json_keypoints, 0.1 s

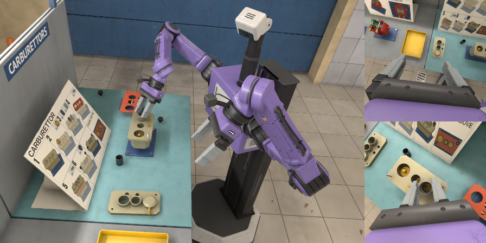R 480 -82 138, 52 23 -83, 40 -92 0, 34. L 447 395 372, 58 -8 -81, -31 -94 -12, 94. Base. Camera 737 890 929, -33 -70 -64, -93 36 8
{"right": {"points": [417.8, -108.8, 236.9, 468.9, -56.7, 137.8, 490.6, -106.4, 137.8]}, "left": {"points": [377.4, 405.4, 469.7, 429.3, 341.7, 365.3, 464.0, 449.3, 379.1]}, "base": [0.0, 0.0, 0.000]}

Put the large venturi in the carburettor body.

{"right": {"points": [417.9, -108.7, 230.8, 470.9, -61.1, 131.7, 488.8, -101.8, 131.7]}, "left": {"points": [377.4, 405.3, 469.8, 429.2, 341.6, 365.4, 464.0, 449.3, 379.2]}, "base": [0.0, 0.0, 0.001]}
